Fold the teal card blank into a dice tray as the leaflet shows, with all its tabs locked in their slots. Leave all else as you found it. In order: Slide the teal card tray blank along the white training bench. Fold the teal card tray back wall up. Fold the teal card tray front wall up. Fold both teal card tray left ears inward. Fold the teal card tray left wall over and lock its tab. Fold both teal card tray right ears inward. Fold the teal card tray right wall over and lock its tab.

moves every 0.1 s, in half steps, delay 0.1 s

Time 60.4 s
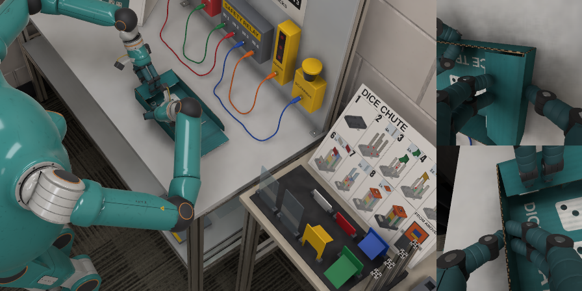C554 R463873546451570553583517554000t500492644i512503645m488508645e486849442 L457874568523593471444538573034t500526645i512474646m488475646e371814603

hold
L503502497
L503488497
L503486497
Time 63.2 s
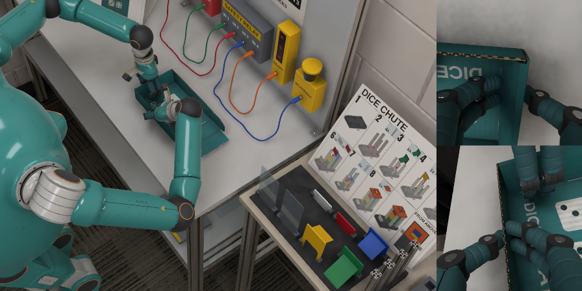C554 R463873546451570552582518554000t500492644i512503645m488507645e486849442 L457880569503600497439505579016t500517644i512485645m488485646e385813599

L497498505484500488500t500486495i500508498m500510497
Li500509497m500511496
Lt500486495i500510497m500512496
L500500500499500499500t500486494i500511496m500514495
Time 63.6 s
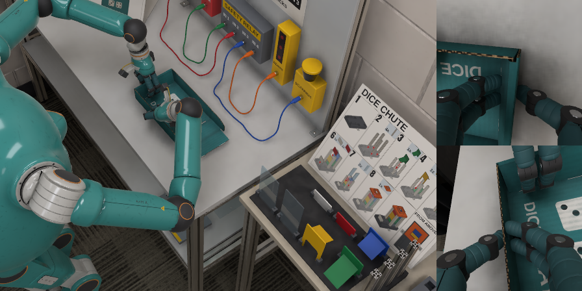C554 R463873546451570552582518554000t500492644i512502645m488507645e486849442 L456880569509599488439515578013t500515643i512485645m488485646e380814600

Lt500484494i500512496
Lt500483493i500512496m500514495
L501500499499500499500t500483493i500511496m500514495
L501500501489502491500t500482492i500511496m500513495e480498507
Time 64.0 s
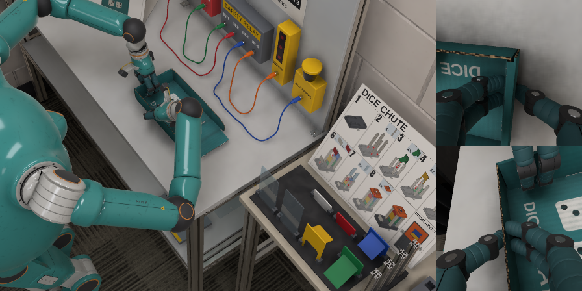C554 R463873546451570552582518554000t500492644i512502645m488507645e486849442 L456880570509599488439515578005t500512643i512490644m488490645e379814601

L498498504480502486500t500482491m500511495
L497498503485500489500t500481491i500509497m500512495
Lt500481490i500512495m500514493
Lt500481490i500513494m500516493
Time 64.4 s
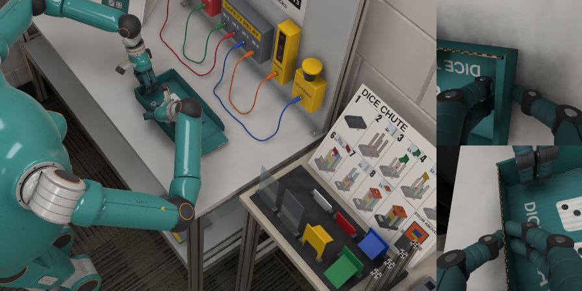C554 R463873545451570552582518554000t500491644i512502644m488507645e486849442 L455880570517596479441527576001t500509643i512491645m488491645e374814602

Lt500480489i500514493m500517492
Lt500485492i500511495m500513494
Lt500495498i500504499m500504498
Lt500501500i500499500m500499500
Lt500502500i500498500m500498500
